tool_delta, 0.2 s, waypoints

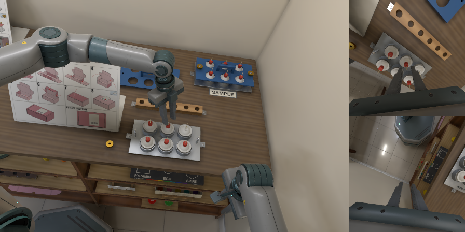R 255 817 199, 0 100 0, -20 0 98, 30. L 77 839 526, 17 97 -19, 75 0 66, 30. Base. Camera 950, 10 84 54, 99 -12 0

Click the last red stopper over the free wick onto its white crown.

R501500500500500500500 L527515456500501500516 B500500500
